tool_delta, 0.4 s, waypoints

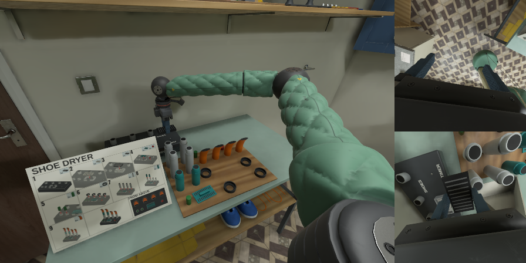R -152 446 718, 0 100 -1, 42 -1 -91, 49. L -835 123 -109, 0 100 0, 81 0 58, 110. Base. Head -35 33. Camera 663, 0 54 84, 100 -1 0

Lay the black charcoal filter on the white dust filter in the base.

R408413546501500498489 L500500500500500500500 E500500
